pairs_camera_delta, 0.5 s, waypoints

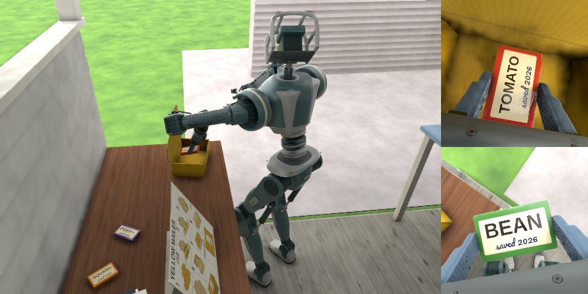R 76 -165 1878, -34 62 71, 60 -45 67, 93. L -157 8 1736, -42 74 52, 9 -54 84, 58. Base. Camera 1839, 0 -83 -56

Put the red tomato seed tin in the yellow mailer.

R: position x=+0 y=+0 z=+0 grip=-10 | L: position x=-4 y=+51 z=+35 rotation rx=+0.1 ry=+0.1 rz=+0.1 grip=-3 | base forward=+0 left=+0 turn_left=+0.0
